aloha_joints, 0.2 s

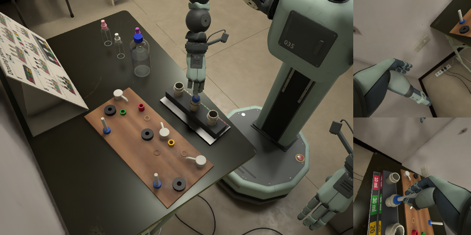R joints 146 54 39 138 36 2 -57, 399 -155 146, 1 -2 -100, 71 70 0, 4, tips 13 30 105, 20 46 105, 5 47 105, -8 35 51. L joints 151 55 43 119 60 1 -32, 486 281 216, 0 0 -100, -100 0 0, 81, tips 13 10 103, 18 -89 104, 3 -89 105, -11 -90 102. Torso joints 630. Base. Camera 845 208 827, -39 -40 -83, -73 69 1
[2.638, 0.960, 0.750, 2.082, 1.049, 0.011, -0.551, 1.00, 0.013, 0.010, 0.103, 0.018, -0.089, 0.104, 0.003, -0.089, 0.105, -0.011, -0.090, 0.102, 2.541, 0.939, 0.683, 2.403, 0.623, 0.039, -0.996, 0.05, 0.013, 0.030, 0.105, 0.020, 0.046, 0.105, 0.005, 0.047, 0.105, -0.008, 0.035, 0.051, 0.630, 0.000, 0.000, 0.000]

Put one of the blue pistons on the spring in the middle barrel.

[2.638, 0.960, 0.750, 2.082, 1.049, 0.011, -0.550, 1.00, 0.013, 0.010, 0.103, 0.018, -0.089, 0.104, 0.003, -0.089, 0.105, -0.011, -0.090, 0.102, 2.541, 0.939, 0.683, 2.402, 0.623, 0.038, -0.996, 0.00, 0.014, 0.035, 0.104, 0.020, 0.043, 0.104, 0.005, 0.046, 0.105, -0.008, 0.035, 0.051, 0.630, 0.000, 0.000, 0.000]
